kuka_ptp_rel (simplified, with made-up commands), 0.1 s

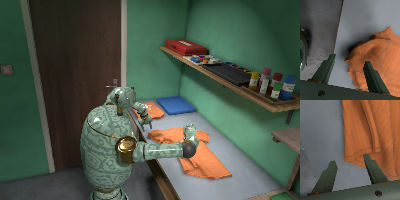R joints 107 24 -105 88 -111 94 -56, 535 -104 114, 0 0 -100, 100 1 0, 53. L joints 72 81 -74 132 94 -90 -10, 410 347 81, 25 1 -97, 97 1 25, 56. Torso joints 270. Base. Camera -181 -1191 1107, 33 85 -42, 94 -34 5

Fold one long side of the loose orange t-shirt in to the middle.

R: PTP_REL {A1 -0.88, A2 -1.21, A3 -0.27, A4 -4.03, A5 0.44, A6 -0.48, A7 -2.57}
L: PTP_REL {A1 -0.73, A2 -0.20, A3 -0.35, A4 1.10, A5 -3.03, A6 0.95, A7 1.93}
L: GRIP(53.0)
